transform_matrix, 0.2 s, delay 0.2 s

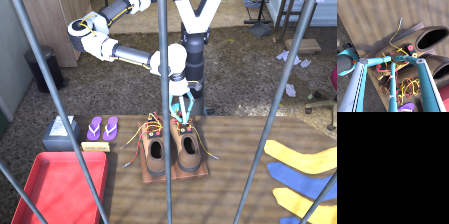R 479 -142 915, 21 10 -97, 50 -87 1, 13, tips 0 -13 200, 11 7 199, -11 7 199. Base. Camera 1298 -304 1835, -69 8 -72, 14 99 -2
matrix: 0.841 0.499 0.208 0.479 0.488 -0.866 0.104 -0.142 0.233 0.014 -0.972 0.915; gripper: 0.013; thumb: 0.000 -0.013 0.200; index: 0.011 0.007 0.199; middle: -0.011 0.007 0.199
base: 0.000 0.000 0.000

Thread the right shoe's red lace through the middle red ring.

matrix: 0.842 0.498 0.208 0.481 0.488 -0.867 0.100 -0.142 0.230 0.017 -0.973 0.908; gripper: 0.014; index: 0.012 0.007 0.199
